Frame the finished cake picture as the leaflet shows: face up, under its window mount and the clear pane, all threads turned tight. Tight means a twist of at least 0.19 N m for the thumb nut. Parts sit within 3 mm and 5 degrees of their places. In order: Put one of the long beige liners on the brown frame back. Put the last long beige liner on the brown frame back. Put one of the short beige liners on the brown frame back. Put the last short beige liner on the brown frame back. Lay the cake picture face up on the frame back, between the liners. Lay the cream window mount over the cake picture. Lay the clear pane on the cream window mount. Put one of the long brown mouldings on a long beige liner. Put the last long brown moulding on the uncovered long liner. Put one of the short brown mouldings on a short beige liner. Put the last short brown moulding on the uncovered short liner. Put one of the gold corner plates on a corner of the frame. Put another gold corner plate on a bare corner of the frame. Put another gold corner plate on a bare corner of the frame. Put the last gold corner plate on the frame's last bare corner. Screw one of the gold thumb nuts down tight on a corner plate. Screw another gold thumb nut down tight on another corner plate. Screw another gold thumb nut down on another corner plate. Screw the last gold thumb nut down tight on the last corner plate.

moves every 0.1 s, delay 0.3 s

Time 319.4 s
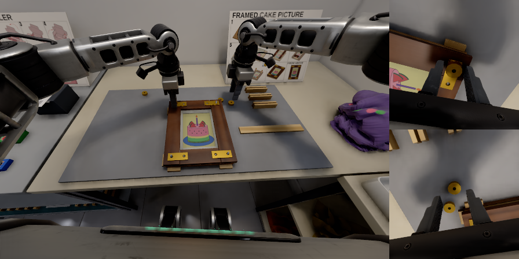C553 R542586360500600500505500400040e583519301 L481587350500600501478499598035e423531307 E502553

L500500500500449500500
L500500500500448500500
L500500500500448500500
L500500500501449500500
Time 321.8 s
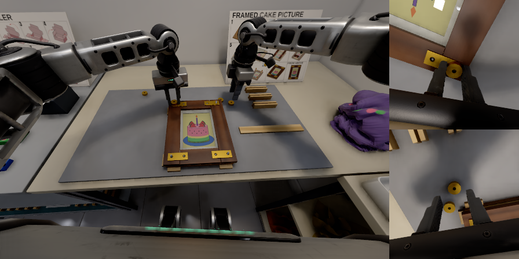C553 R542586360500600500505500400040e583519301 L481587350500600499401500488025e423533307 E502553

L500499500500553499500
L500499500500552500500
L501499500500552500500
L501499500500553500500
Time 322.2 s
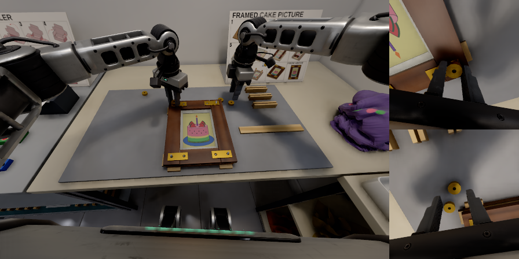C553 R542586360500600500505500400040e583519301 L481587350500600500422500563025e423532307 E502553

L500499500500553499500
L500499500500553500500
L500500500500552500500
L500500500500549500500
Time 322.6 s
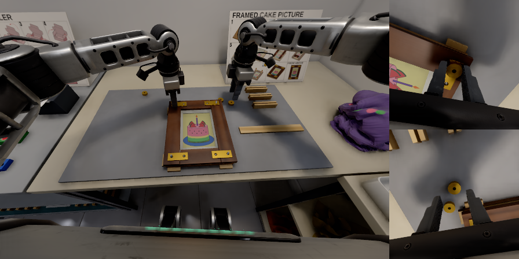C553 R542586360500600500505500400040e583519301 L482587350500600500489500599025e423532307 E502553

L500500500500544500500
L500500500500531500500
L500500500500518500500
L500500500500509500500
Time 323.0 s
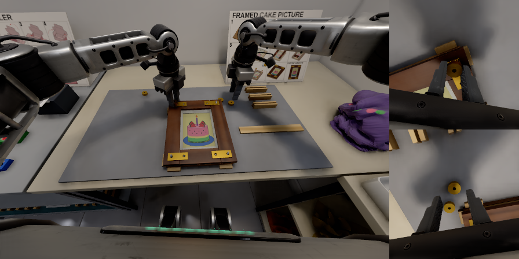C553 R542586360500600500505500400040e583519301 L482587350500600500560500580023e423531307 E502553

hold
hold
L500500500500520500500
L500500500500537500500
